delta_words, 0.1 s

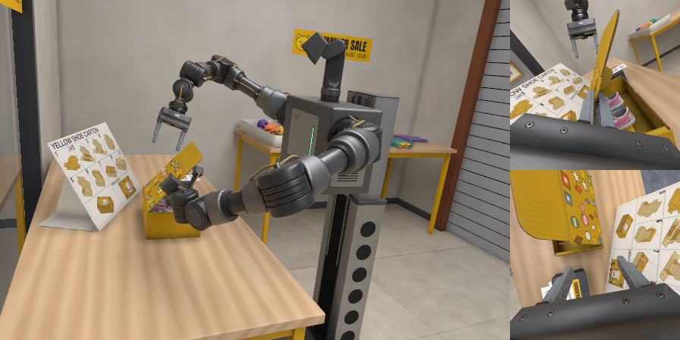R -292 317 1393, -18 89 -43, -89 -33 -32, 79. L -209 382 1139, -32 4 95, 70 68 21, 7. Base. Camera 550, 3 27 96, 100 -9 0

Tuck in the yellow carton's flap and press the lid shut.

R right 8 up 32 near 20 tipaway 13 cw 5 tipright 5 L down 2 near 1 tipaway 0 close 1 B500500500
